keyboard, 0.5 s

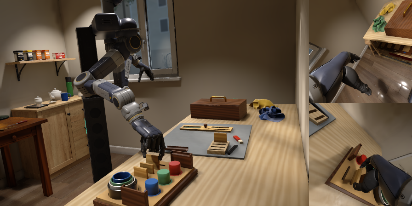R -36 354 887, -5 99 -10, 83 -1 -55, 34, tips 15 12 124, 15 77 125, 6 45 62, -10 43 56, -22 42 51. L -78 167 1907, 0 100 0, -84 0 -54, 96, tips 15 12 123, 21 -106 124, 4 -106 125, -13 -107 122, -28 -104 102. Base. Camera 432, -2 18 98, 100 9 0

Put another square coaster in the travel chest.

R> a1 f8 s5 i5 l2 x15
